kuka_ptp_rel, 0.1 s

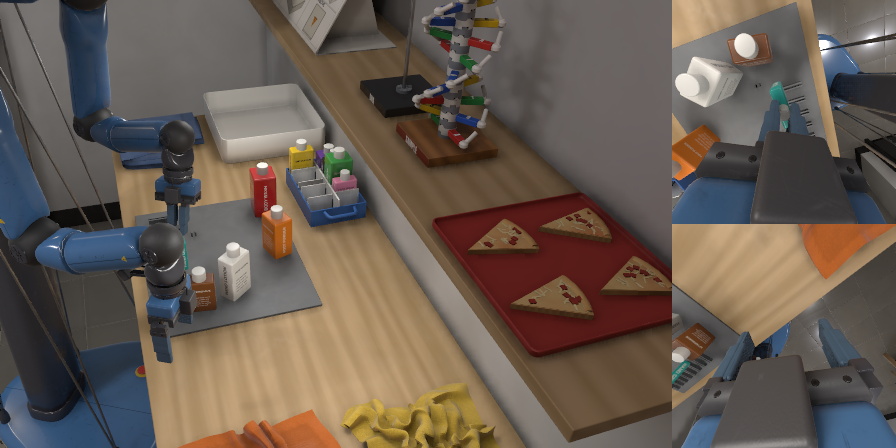R joints 13 4 110 0 -115 -13, 438 -298 195, 0 0 -100, 0 -100 0, 94. L joints -25 -16 125 14 -102 -59, 306 52 175, 1 -26 -96, -100 -3 0, 15. Torso joints 775. Base. Camera 869 -1129 1133, -12 80 -59, 98 18 4

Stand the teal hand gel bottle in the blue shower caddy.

R: PTP_REL {A1 -0.05, A2 -0.02, A3 0.05, A4 -0.02, A5 -0.02, A6 0.04}
L: PTP_REL {A1 4.69, A2 -0.58, A3 1.71, A4 -0.01, A5 -1.22, A6 -0.14}
L: GRIP(0.4)
